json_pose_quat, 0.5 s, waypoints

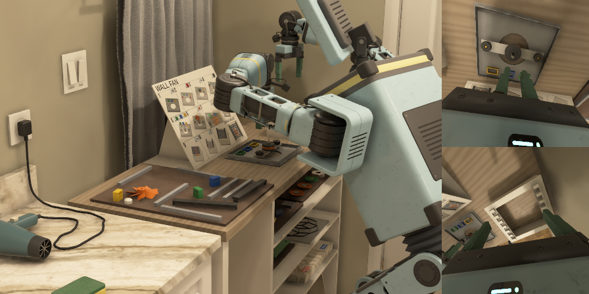R 659 -314 214, 0 0 -100, 0 -100 0, 110. L 532 -8 108, -1 -1 -100, -27 96 -1, 23. Base. Camera -960 1743 706, 66 -69 -28, -72 -69 0
{"right": {"position": [0.659, -0.314, 0.214], "rotation": [0.000, -1.000, 0.000, 0.000], "gripper": 0.110}, "left": {"position": [0.532, -0.008, 0.108], "rotation": [0.004, 0.137, -0.991, 0.005], "gripper": 0.023}, "base": [0.000, 0.000, 0.000]}

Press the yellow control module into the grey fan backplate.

{"left": {"position": [0.528, 0.186, 0.122], "rotation": [0.005, 0.398, -0.918, 0.001]}}
